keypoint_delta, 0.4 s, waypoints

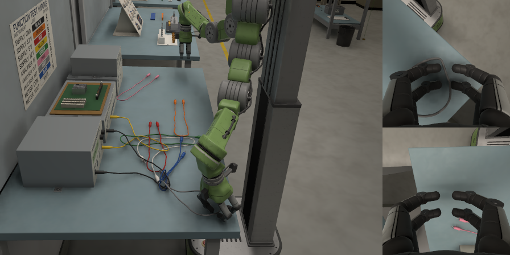R -3 687 1991, 0 100 0, 6 0 -100, 20, tips 18 -18 131, 18 18 130, -18 18 130, -18 -18 130. L 124 774 877, 21 96 20, 68 0 -73, 17, tips 18 17 131, 18 -17 130, -18 -16 130, -18 16 131. Base. Camera 781, 2 49 87, 100 -5 0

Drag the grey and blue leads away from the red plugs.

R500500500500500505500500496t500500500i500500500m500500500r500500500 L500450500496500503503500496t500499500i500501500m500500500r500501500 B500500500
